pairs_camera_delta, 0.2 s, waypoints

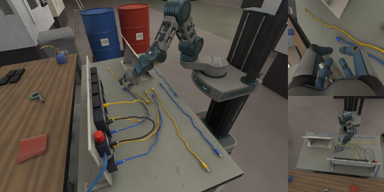R -120 -80 939, -50 36 79, 7 93 -37, 33, tips 0 -26 157, 27 0 158, 0 26 157, -26 0 157. Base. Camera 632, -6 -76 -65

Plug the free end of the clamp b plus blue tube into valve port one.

position x=-14 y=-4 z=+37 rotation rx=-0.4 ry=+5.7 rz=+3.3 thumb thumb_x=+0 thumb_y=+0 thumb_z=+0 index index_x=+0 index_y=+0 index_z=+0 middle middle_x=+0 middle_y=+0 middle_z=+0 ring ring_x=+1 ring_y=+0 ring_z=+0 | base forward=+0 left=+0 turn_left=+0.0
